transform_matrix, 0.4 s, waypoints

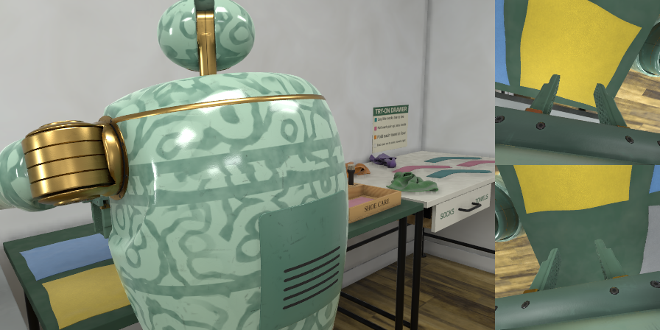R 429 -76 158, 0 0 -100, 100 1 0, 51. L 435 81 154, 1 0 -100, -100 0 -1, 51. Base. Camera -491 402 466, 75 -64 -18, -65 -76 -3
right matrix: -0.005 1.000 0.004 0.429 1.000 0.005 0.004 -0.076 0.004 0.004 -1.000 0.158; gripper: 0.051
left matrix: 0.003 -1.000 0.009 0.435 -1.000 -0.003 -0.001 0.081 0.001 -0.009 -1.000 0.154; gripper: 0.051
base: 0.000 0.000 0.000

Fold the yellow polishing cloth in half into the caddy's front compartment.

right matrix: -0.004 1.000 0.007 0.429 1.000 0.004 0.005 -0.076 0.005 0.007 -1.000 0.157
left matrix: -0.008 -1.000 0.005 0.436 -1.000 0.008 0.004 0.081 -0.004 -0.005 -1.000 0.154
base: -0.001 0.040 0.001
